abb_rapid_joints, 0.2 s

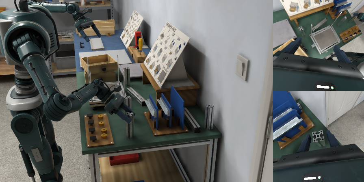R joints 27 50 -63 118 -4 -84 91, 459 -277 923, 68 -34 -64, -45 -89 0, 54. L joints 77 108 -73 135 107 -51 -16, 353 321 1153, 49 -42 -76, -64 -77 1, 110. Torso joints 506. Base. Camera 239 -1580 1641, 17 90 -41, 98 -20 -2
T_ROB_R: MoveAbsJ [27.2,50.3,-62.8,117.7,-4.0,-84.0,91.4], vmax, fine, tool0;
T_ROB_R: g_MoveTo 53.5;
T_ROB_L: MoveAbsJ [77.3,108.2,-72.9,135.0,107.3,-51.4,-16.0], vmax, fine, tool0;
T_ROB_L: g_MoveTo 110.0;
Set_torso [506.4];
Set_base [0.0,0.0,0.0];

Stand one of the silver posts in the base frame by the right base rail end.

T_ROB_R: g_MoveTo 13.5;
Set_base [-0.1,0.0,0.0];
